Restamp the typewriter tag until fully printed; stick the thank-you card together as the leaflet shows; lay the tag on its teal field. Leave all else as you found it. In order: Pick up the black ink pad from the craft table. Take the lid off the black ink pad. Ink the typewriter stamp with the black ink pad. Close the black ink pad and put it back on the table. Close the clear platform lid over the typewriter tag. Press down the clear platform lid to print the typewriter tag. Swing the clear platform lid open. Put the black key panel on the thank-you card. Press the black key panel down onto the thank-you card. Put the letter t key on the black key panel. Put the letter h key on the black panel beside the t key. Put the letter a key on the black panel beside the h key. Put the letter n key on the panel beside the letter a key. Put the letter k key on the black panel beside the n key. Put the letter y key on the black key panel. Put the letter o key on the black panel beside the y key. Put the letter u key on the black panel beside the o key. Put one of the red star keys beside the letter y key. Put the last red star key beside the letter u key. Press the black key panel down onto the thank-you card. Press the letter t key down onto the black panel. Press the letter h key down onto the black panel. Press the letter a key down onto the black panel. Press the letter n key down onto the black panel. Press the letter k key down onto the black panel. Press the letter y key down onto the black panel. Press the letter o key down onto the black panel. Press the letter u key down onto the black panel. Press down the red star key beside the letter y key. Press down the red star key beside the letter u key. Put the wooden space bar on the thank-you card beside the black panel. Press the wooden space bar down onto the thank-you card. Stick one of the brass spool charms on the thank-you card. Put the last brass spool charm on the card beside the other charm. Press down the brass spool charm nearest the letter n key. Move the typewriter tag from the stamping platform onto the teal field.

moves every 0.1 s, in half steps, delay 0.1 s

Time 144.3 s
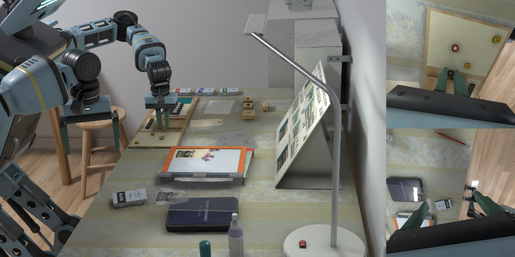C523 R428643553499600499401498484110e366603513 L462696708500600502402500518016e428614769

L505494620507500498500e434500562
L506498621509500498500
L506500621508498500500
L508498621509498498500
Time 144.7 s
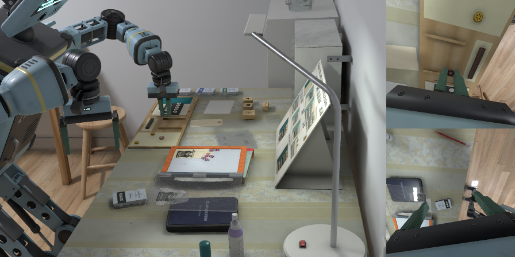C523 R428643553499600499401498484110e366604513 L463694735501600507402500518016e413614783

L508502621509500498500
L506504621509500498500
L506504621509500498500
L506508602506500500500
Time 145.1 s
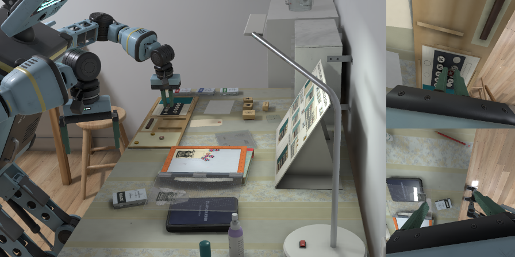C523 R428642553499600498401499484110e366604513 L464695762502599513402500517016e400617791

L504514566504500499500
L503514532e494496505
L501508511
hold
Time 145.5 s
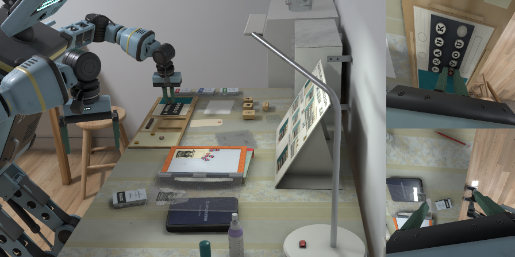C523 R428642553499600498401498484110e366604513 L465697775503599516402500517016e395618793

hold
L500500500
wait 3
L499504504
L498508508
L498508506
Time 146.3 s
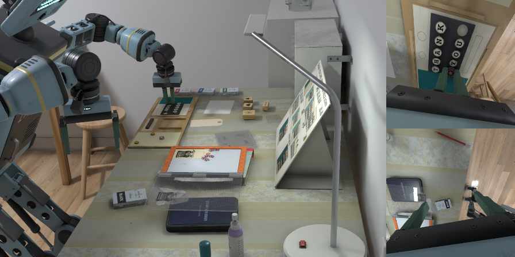C523 R428642553499600498401498484110e366603513 L465698775503599516402500517016e395618793

L499506502
L499504498
hold
L501502498491500502500
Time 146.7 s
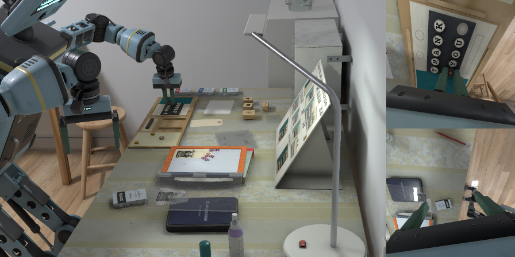C523 R428642553499600498401498484110e366603513 L465699775503599516402500517016e395618793

L500502500482500503500
L499502502480500505500
L500502500480500503500
hold
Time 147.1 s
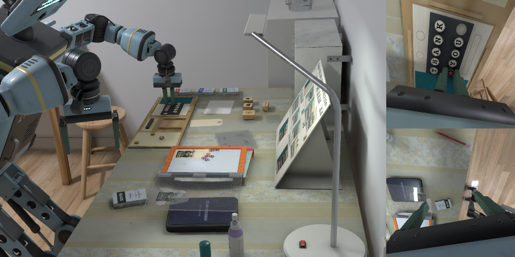C523 R428642553499600498401498484110e366603513 L465699775500600504402500517016e394619793

L500500500496500501500
hold
hold
hold
